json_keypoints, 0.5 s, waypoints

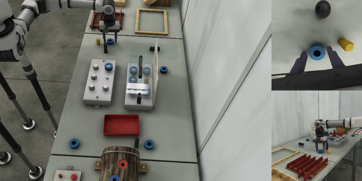R 467 499 23, -1 -1 -100, -91 -40 1, 54. Base. Camera 956 -529 968, -18 60 -78, 94 33 4
{"arm": {"points": [467.7, 500.1, 143.3, 500.7, 514.1, 23.0, 433.2, 484.2, 23.7]}, "base": [0.0, 0.0, 0.000]}

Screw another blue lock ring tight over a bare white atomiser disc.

{"arm": {"points": [467.9, 498.9, 137.3, 492.1, 510.2, 17.2, 441.9, 488.2, 17.5]}, "base": [0.0, -0.2, 0.000]}
